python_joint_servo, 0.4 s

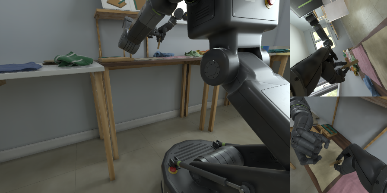R joints 88 30 -66 84 -102 62 -153, 616 -41 918, -10 31 -94, 88 47 7, 3, tips 15 33 124, 16 57 125, 6 45 63, -10 43 56, -22 42 51. L joints 65 15 -25 71 103 -87 -137, 593 6 938, 47 -81 -34, 86 50 0, 20, tips 16 -22 107, 17 -72 107, 6 -44 74, -10 -40 66, -21 -39 60. Torso joints 185. Base. Camera -374 532 848, 87 -38 -32, -41 -91 -3
right.servo_j([1.540, 0.530, -1.156, 1.463, -1.777, 1.084, -2.670])
right.gripper.move(0.003)
right.move_thumb(0.015, 0.033, 0.124)
right.move_index(0.016, 0.057, 0.125)
right.move_middle(0.006, 0.045, 0.063)
right.move_ring(-0.010, 0.043, 0.056)
right.move_little(-0.022, 0.042, 0.051)
left.servo_j([1.133, 0.253, -0.436, 1.242, 1.800, -1.527, -2.395])
left.gripper.move(0.020)
left.move_thumb(0.016, -0.022, 0.107)
left.move_index(0.017, -0.072, 0.107)
left.move_middle(0.006, -0.044, 0.074)
left.move_ring(-0.010, -0.040, 0.066)
left.move_little(-0.021, -0.039, 0.060)
torso.move(0.185)
base.move(0.000, 0.000, 0.000)

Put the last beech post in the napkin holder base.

right.servo_j([1.564, 0.521, -1.178, 1.477, -1.812, 1.111, -2.654])
right.gripper.move(0.000)
right.move_thumb(0.016, 0.042, 0.121)
right.move_index(0.017, 0.048, 0.123)
right.move_middle(0.006, 0.045, 0.064)
right.move_little(-0.021, 0.042, 0.051)
left.servo_j([1.100, 0.324, -0.401, 1.420, 1.765, -1.425, -2.079])
left.move_thumb(0.017, -0.023, 0.107)
left.move_index(0.016, -0.072, 0.107)
left.move_middle(0.006, -0.044, 0.073)
